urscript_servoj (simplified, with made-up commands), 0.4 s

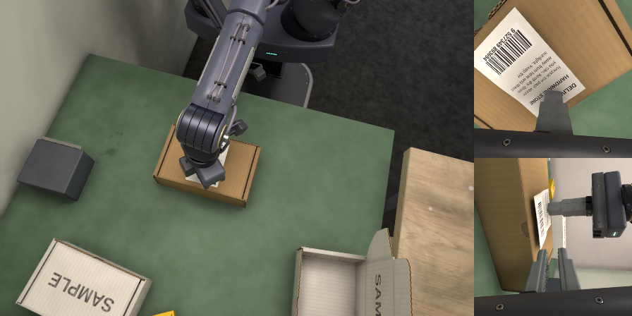R joints -31 51 5 127 41 -83 63, 500 -30 899, 98 -5 -18, 18 3 98, 12. L joints -40 73 -59 46 39 79 -40, 631 4 881, 6 -6 -100, 69 72 0, 0. Torso joints 428. Base. Camera 843 142 1629, -34 -9 -93, -28 96 1
right: servoj([-0.5376, 0.8944, 0.0956, 2.2246, 0.7196, -1.4535, 1.1082])
right: rq_move(227)
left: servoj([-0.6990, 1.2706, -1.0310, 0.7994, 0.6775, 1.3762, -0.6998])
left: rq_move(255)
set_torso([0.428])
set_base([0.000, 0.000, 0.0000])

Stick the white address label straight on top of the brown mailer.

right: servoj([-0.3035, 0.4953, 0.0098, 2.3810, 0.4184, -0.9278, 0.9754])
right: rq_move(138)
left: servoj([-0.7931, 1.2126, -1.0566, 0.9618, 0.6774, 1.3330, -0.7344])
set_torso([0.427])
set_base([0.000, 0.000, 0.0001])
